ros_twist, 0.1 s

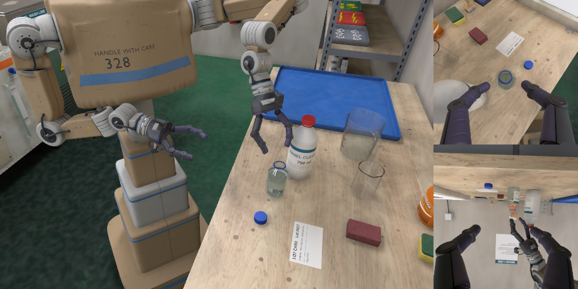R 377 64 145, 71 67 -21, -69 73 0, 90, tips 0 -54 146, 0 53 147. L 498 255 162, 58 -3 -82, -5 -100 0, 56, tips 0 36 146, 0 -36 147. Camera 1027 -213 690, -70 37 -61, 46 89 1

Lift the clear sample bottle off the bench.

right_twist: {linear: {x: 0.004, y: 0.001, z: -0.001}, angular: {x: 0.00, y: 0.00, z: 0.00}}
right_gripper: {position: 0.090}
right_thumb: {thumb_x: 0.000, thumb_y: 0.000, thumb_z: 0.000}
right_index: {index_x: 0.000, index_y: 0.000, index_z: 0.000}
left_twist: {linear: {x: 0.070, y: -0.003, z: -0.108}, angular: {x: 0.00, y: 0.00, z: 0.00}}
left_gripper: {position: 0.048}
left_thumb: {thumb_x: 0.000, thumb_y: -0.034, thumb_z: 0.001}
left_index: {index_x: 0.000, index_y: 0.029, index_z: 0.000}
